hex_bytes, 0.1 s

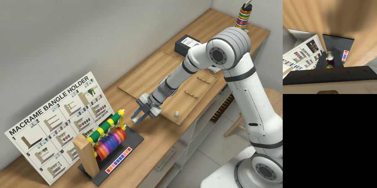R -26 918 633, -62 75 -22, 68 38 -62, 22. Base. Camera 1015, 0 76 65, 100 0 0

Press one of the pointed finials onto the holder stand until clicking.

79A7DF8437E375B80EFFF800800800
